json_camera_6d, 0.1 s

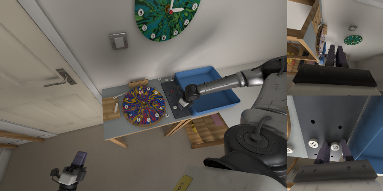R 278 70 744, 0 51 86, 81 -51 30, 34. L -296 285 499, 21 -85 48, 0 -49 -87, 8. Base. Head -43 59. Camera 693, 0 -51 -86
{"right": {"position": [0.278, 0.070, 0.744], "rotation": [-0.590, -0.695, 0.412, 0.808, -0.508, 0.299], "gripper": 0.034}, "left": {"position": [-0.296, 0.285, 0.499], "rotation": [-0.978, -0.181, 0.106, -0.003, -0.493, -0.870], "gripper": 0.008}, "base": [0.000, 0.000, 0.000], "head": [-0.758, 1.038]}

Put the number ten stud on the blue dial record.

{"right": {"position": [0.279, 0.069, 0.745], "rotation": [-0.590, -0.695, 0.412, 0.808, -0.509, 0.298], "gripper": 0.000}, "left": {"position": [-0.296, 0.285, 0.499], "rotation": [-0.978, -0.181, 0.106, -0.003, -0.492, -0.870], "gripper": 0.009}, "base": [0.000, 0.000, 0.000], "head": [-0.759, 1.037]}
